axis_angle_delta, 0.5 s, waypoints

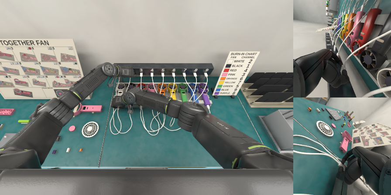R 482 178 46, 12 10 -99, 8 99 11, 2, tips 14 28 90, 16 49 91, 5 38 53, -9 36 47, -18 35 43. L 665 103 144, 63 -5 -77, 3 100 -4, 6, tips 16 -25 91, 15 -49 92, 6 -38 53, -8 -36 47, -19 -35 42. Base. Head 0 56. Camera 123 1 695, 56 0 -83, 0 -100 0

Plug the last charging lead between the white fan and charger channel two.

right position: 0.2 -0.1 -0.1; rotation: -0.19 0.19 -0.96 0.5; gripper: 0.0; thumb: 0.2 1.7 -0.8; index: 0.2 -1.5 -0.9; middle: 0.0 0.0 0.0; ring: 0.0 0.0 0.0; little: 0.0 0.0 0.0
left position: 0.2 0.0 -0.1; rotation: -0.92 0.15 0.35 0.3; gripper: 0.0; thumb: 0.1 -1.7 -0.9; index: 0.3 1.4 -0.9; middle: 0.0 0.0 0.0; ring: 0.0 0.1 0.1; little: 0.0 0.0 0.0
base: 0.0 0.0 0.0
